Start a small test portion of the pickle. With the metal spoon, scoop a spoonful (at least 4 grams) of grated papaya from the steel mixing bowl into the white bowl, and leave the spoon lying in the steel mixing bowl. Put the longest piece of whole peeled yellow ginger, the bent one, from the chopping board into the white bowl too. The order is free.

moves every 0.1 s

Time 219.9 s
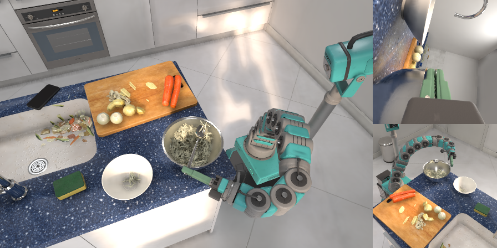C552 R497680346412500547492402483001e590674365

hold
hold
hold
hold
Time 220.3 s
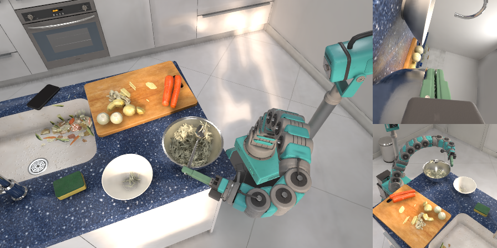C552 R497680346411500547491402483001e590674365

hold
hold
hold
hold
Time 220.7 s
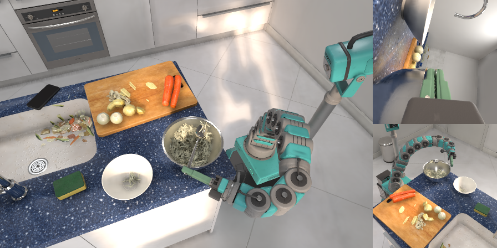C552 R497680346411500547492402483001e590674365

hold
hold
hold
hold
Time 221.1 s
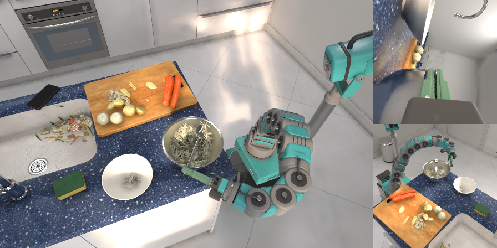C552 R497680346411500547491402483001e590674365

hold
hold
hold
hold
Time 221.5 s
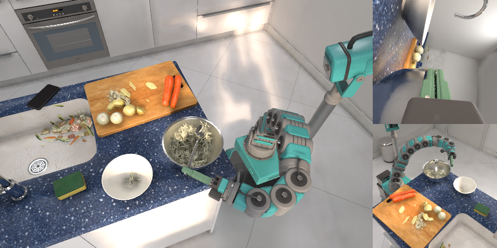C552 R497680346411500547492402483001e590674365

hold
hold
hold
hold
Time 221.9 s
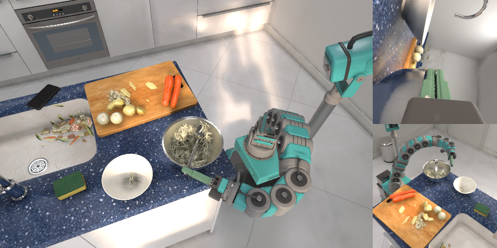C552 R497680346411500547492402483001e590674365

hold
hold
hold
hold
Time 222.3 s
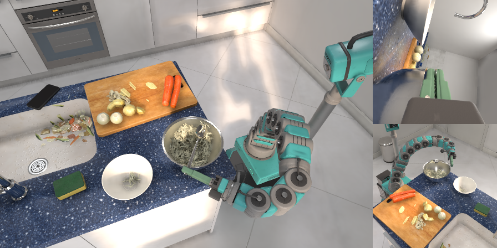C552 R497680346412500547491402483001e590674365

hold
hold
hold
hold
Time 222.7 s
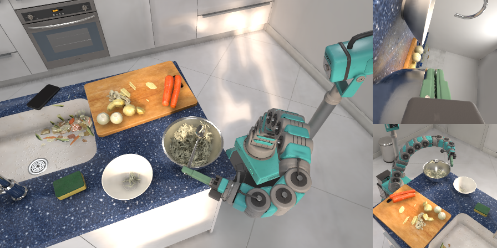C552 R497680346411500547491402483001e590674365

hold
hold
hold
hold
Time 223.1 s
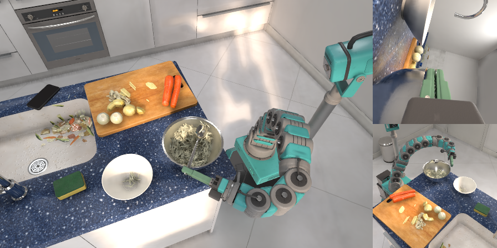C552 R497680346412500547492402483001e590674365

hold
hold
hold
hold
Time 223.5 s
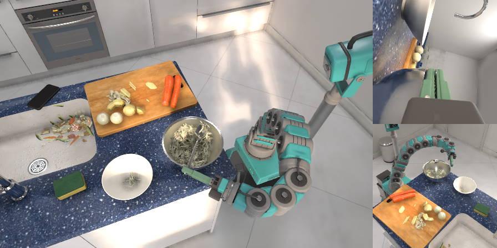C552 R497680346411500547491402483001e590674365

hold
hold
hold
hold
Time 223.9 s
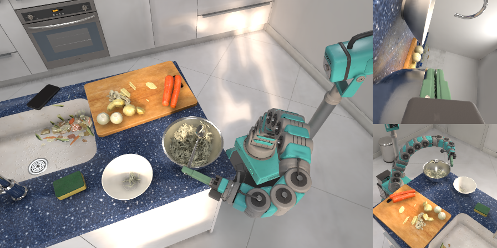C552 R497680346411500547491402483001e590674365

R500498501
R496497498500498500500
R491495493500495500500
R484492487500490500500
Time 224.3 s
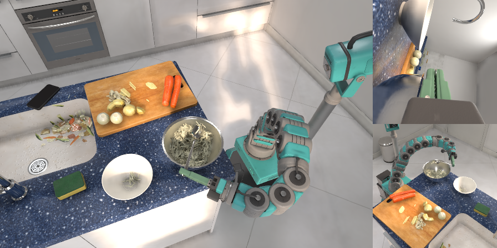C552 R494678343409500542492402483001e589673366

R477489482500486500500
R470486476499482500500e483491515
R466484472499480500500e479490518
R468486471499478500500
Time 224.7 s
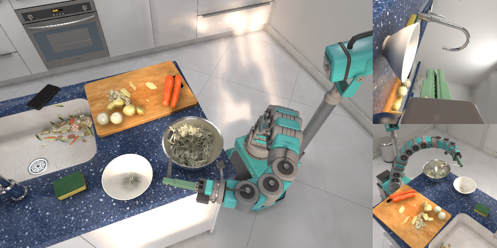C552 R481673331402501517496402482001e583670371

R472488473499478500500
R478492476499478501500
R483497477499477501500
R487502478499477500500
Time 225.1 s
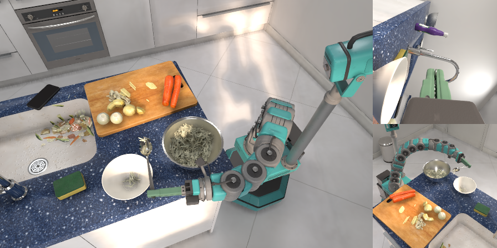C552 R471672320401500486502401483001e575667380

R490503480498478499500
R493501483493481497500
R496496487486485495500e486496519
R498490492476489491500
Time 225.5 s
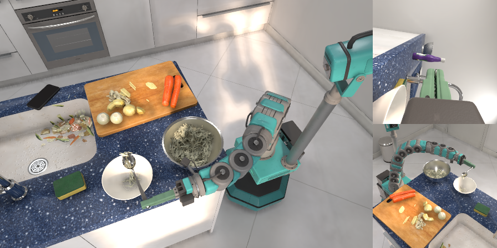C552 R468673312407501462499400499001e570666388

R499484497468493487500
R497476506461497484500
R494471515457499482500
R490469527455500480500e488491525
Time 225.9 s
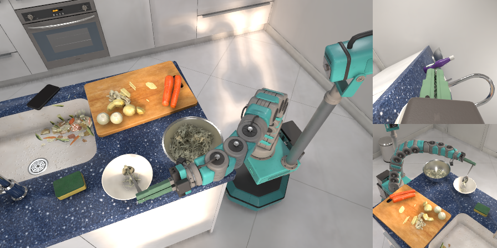C552 R466663316409501458474420555001e566663394

R486469536455500480500e486491533
R481472546454500480500e484493539
R477477554454501480500e483495544
R474487560455501480500
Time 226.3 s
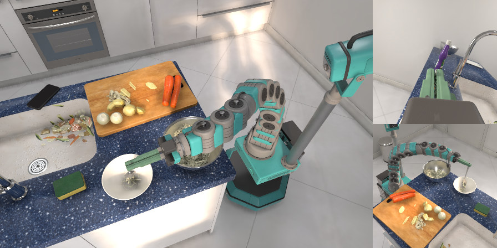C552 R457653336409501458459484590001e559659411

R473495564455500480500
R472506565455500480500
R474515560457500480500e477519553
R479516549464500483500e479522546
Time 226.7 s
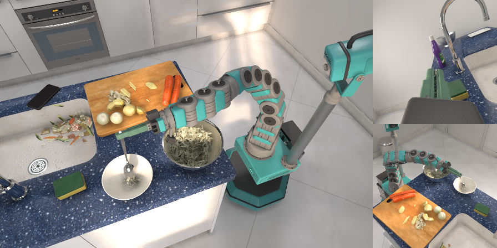C552 R445656363409500458465554577001e550664435

R484515537472500487500
R490509523483500492500
R495504513492500496500
hold
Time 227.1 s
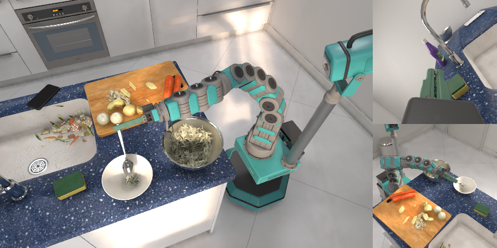C552 R441660372409501458471573562001e545670446

R500499502499501500500
R501499500500501500500
R503497497503500501500
R507492487510500505500
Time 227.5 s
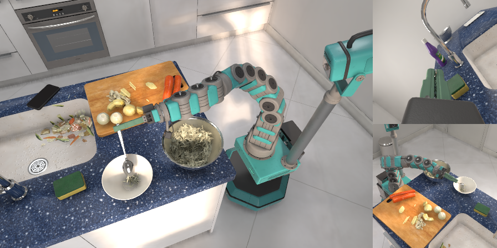C552 R441660370409501458471570565001e545669445

R512487476518500509500
R518481462528500513500
R523476451537500517500
R527480443542499519500
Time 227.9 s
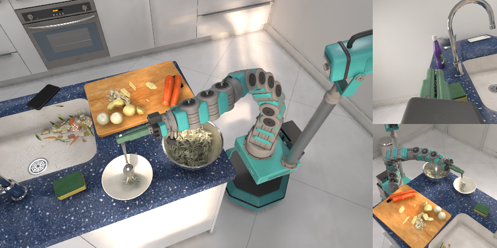C552 R449652352409501458460525588001e552661429

R528486441543499520500e517492449
R526494446542500520500
R525504449542500520500
R529508457540499519500
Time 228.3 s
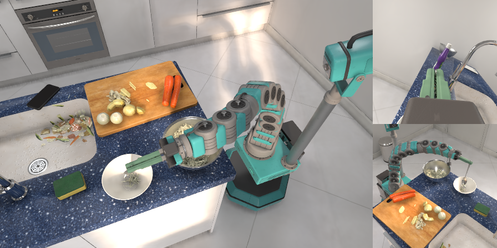C552 R461651328409501458462456581001e560659408

R534510468537498518500
R541511485532496515500
R548510500529494513500e529492518
R555508513526493510500e532490534
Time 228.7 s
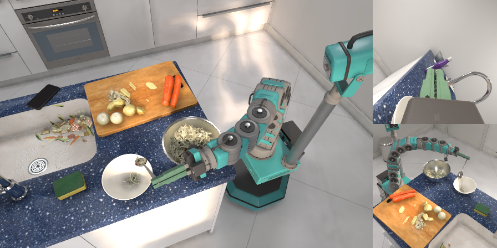C552 R480656323412501453473417548001e573657406

R559507520522492508500e535490541
R558508525518492506500e535492545
R557509527513493503500e532494547
R557508530506493499500e530496550
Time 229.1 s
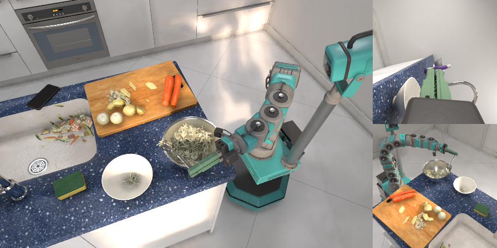C552 R505660333417505445478406525001e589653424

R555508532501493497500e528499552
R550508530499494496500e523502549
R543507526498494495500
R532504520497496496500
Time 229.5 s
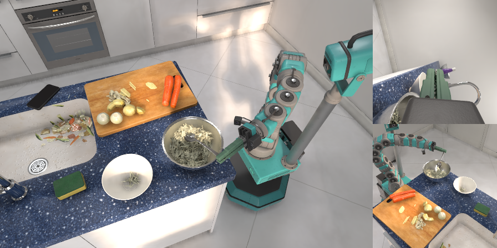C552 R526664346422507438472407525001e602654444

R521503513498497497500
R510502505
R502500502
hold
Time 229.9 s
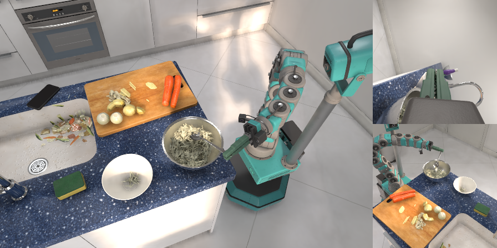C552 R529665348423508436470408525001e604655450

R500499501500500499500
hold
hold
hold
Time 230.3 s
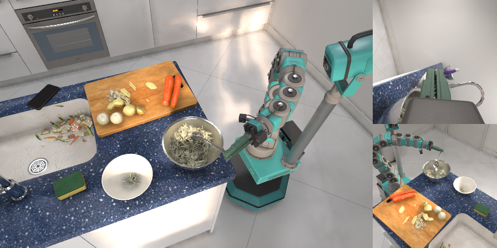C552 R530665348423508436469408525001e604655450

hold
hold
hold
R499500501
hold
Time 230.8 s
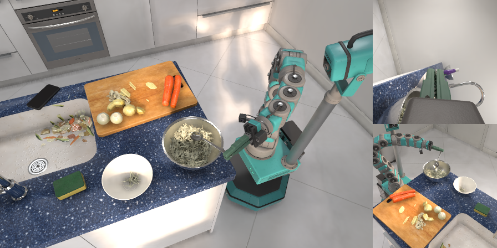C552 R530665348423508436469408525001e604655450

hold
R499499501
hold
hold
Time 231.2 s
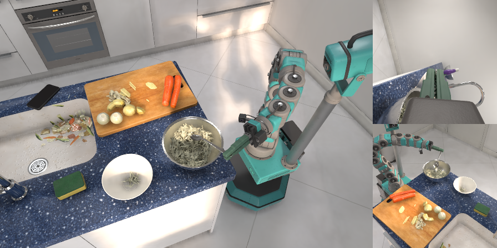C552 R529665348423508436469408525001e604655450

hold
hold
hold
hold
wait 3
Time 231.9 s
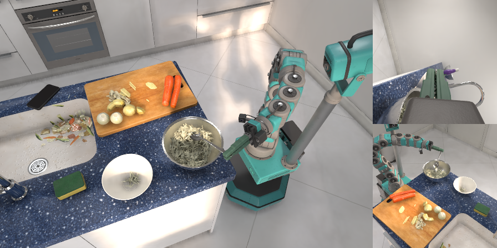C552 R529665348423508436469408525001e604655450

hold
hold
hold
hold
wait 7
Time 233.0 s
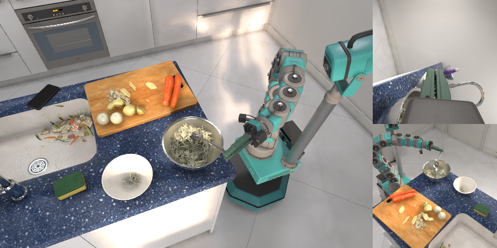C552 R529665348423508436469408525001e604655450

hold
hold
hold
hold
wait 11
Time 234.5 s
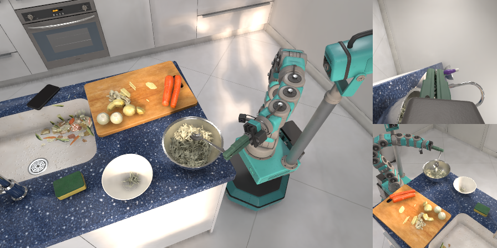C552 R529665348423508436469408525001e604655450

hold
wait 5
R499499501498499498500
R498499501495498495500
R498498502490497490500e485501511
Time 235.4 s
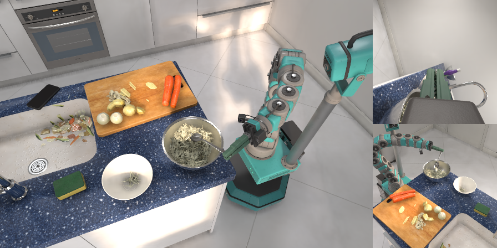C552 R529665348424509435466410528001e602655451

R498497502486495485500
R497497502484494482500
R497499503484494482500
R497504503487495485500
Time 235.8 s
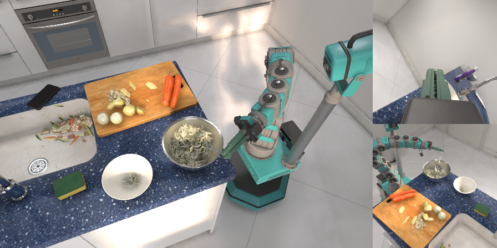C552 R528664348432511427443430543001e594656458

R496508504491497490500
R495513503495498496500
R494516504499499500500e509504499
R495517504502499502500
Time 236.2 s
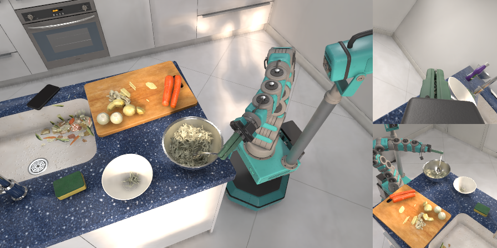C552 R526669350435510424436439547001e595658459

R495516504503500502500
R495513504503500503500
R494509504503500504500
R494507505503500504500
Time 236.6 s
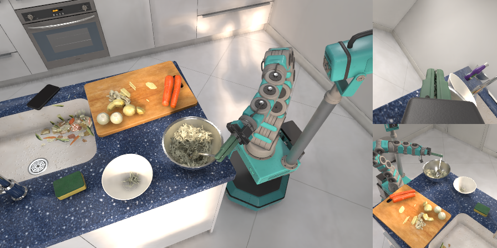C552 R525675351435510424439434544001e593661461

R494506504504500503500
R494505504504500503500
R495504504503500503500
R495503505502500503500
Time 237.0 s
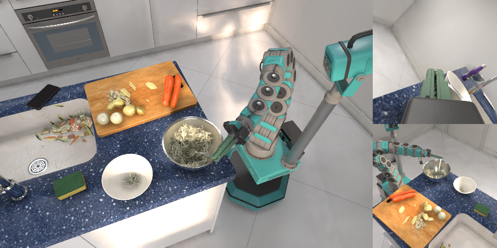C552 R522677353435510425442429541001e592661461

R495502505502500503500
R495501504502500502500
R495501504502500502500
R496501503503500502500
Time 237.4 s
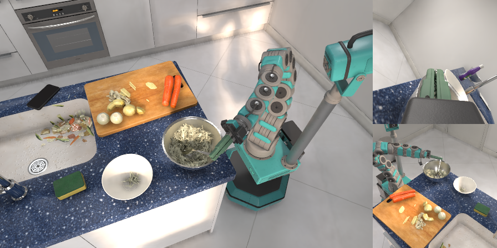C552 R521677354434510425445426539001e591662462

R496500503503499502500
R497500503502499502500
R498500503502499501500
R498500502503499501500
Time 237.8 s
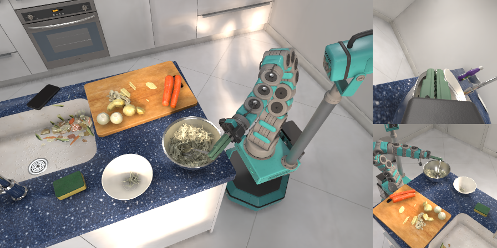C552 R519678355435511425446424535001e594661461

R498500502503499502500
hold
R498499502502499501500
hold
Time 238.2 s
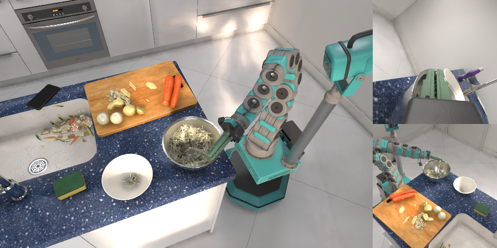C552 R519678356436513424446422532001e597660459

R499499501502499501500
R500499501502499502500
R500499501502500502500
R499499501502500501500
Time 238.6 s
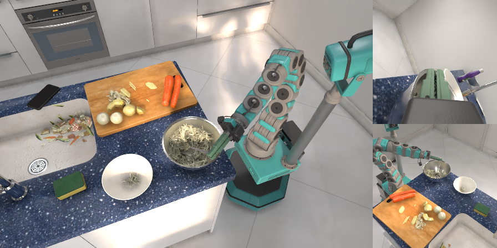C552 R519678356436514424448420529001e599659458

R499499501502499501500
R500499501501499502500
R500499501501499502500
hold
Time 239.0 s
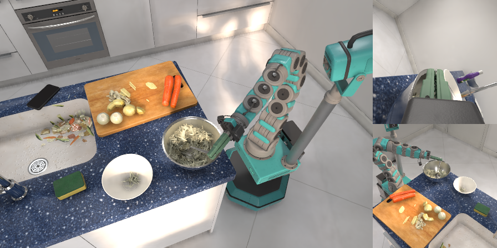C552 R519678356437514424449419527001e600659457

R499499501
hold
hold
hold
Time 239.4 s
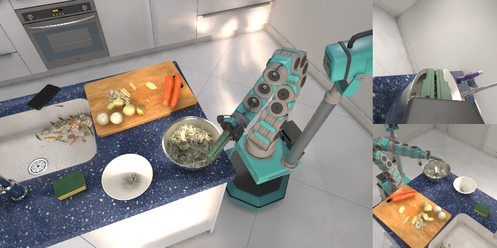C552 R519678356437514424449418527001e600659457

R500499501501500501500
hold
R500499500501500502500
R499500500501500502500
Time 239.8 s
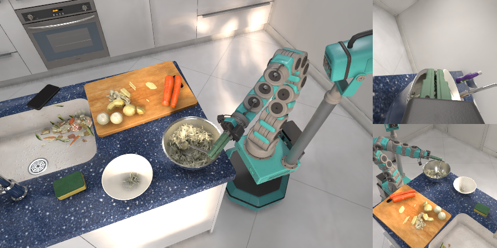C552 R519678356437514424450417526001e601658457

R499500501502500502500
R500499501
R500499500501500501500
R500499500501500502500
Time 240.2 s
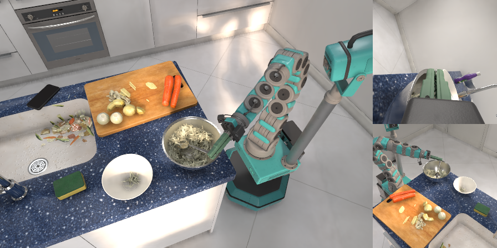C552 R519678356436515424452416524001e602658456

R500499501501500502500
R500499501501500502500
R499500500502500502500
R500500500
